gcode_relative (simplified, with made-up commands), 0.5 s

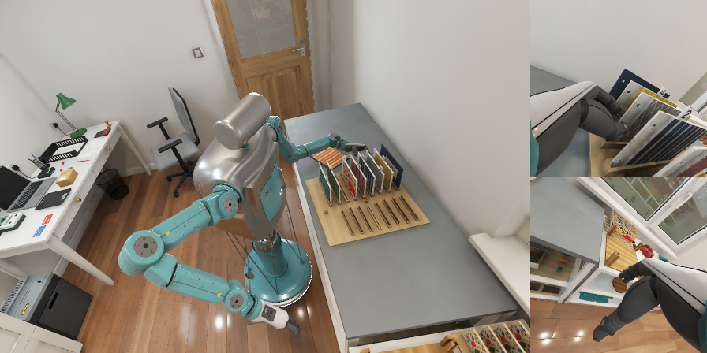R 323 -467 163, 0 0 -100, 100 0 0, 96, tips 15 -12 123, 21 106 124, 4 106 125. L 472 465 83, 53 -80 -26, -84 -55 -1, 8, tips 15 -35 124, 21 -58 126, 4 -57 126. Base. Camera 549 -661 1076, -40 61 -68, 91 37 -20

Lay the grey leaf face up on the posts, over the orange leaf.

T2 G91 G1 X1.3 Y-3.6 Z-1.3 A0.0 B0.0 C0.0 S0.0
T2 M100 (thumb) 1.4 -15.0 -4.7
T2 M100 (index) -0.9 12.1 -3.8
T2 M100 (middle) 0.9 5.5 -2.0
